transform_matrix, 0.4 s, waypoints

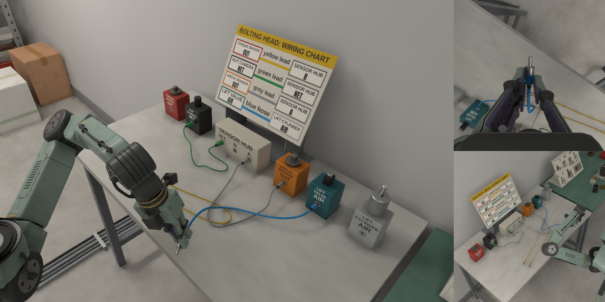R 540 -213 157, 25 -17 -95, -40 88 -26, 12. Base. Camera 243 -618 801, 59 52 -62, 67 -75 1
matrix: -0.884 -0.396 0.247 0.540 -0.442 0.881 -0.169 -0.213 -0.150 -0.259 -0.954 0.157; gripper: 0.012
base: 0.000 0.000 0.000

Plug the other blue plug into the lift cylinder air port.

matrix: -0.884 -0.396 0.248 0.541 -0.442 0.881 -0.167 -0.213 -0.152 -0.258 -0.954 0.156; gripper: 0.000
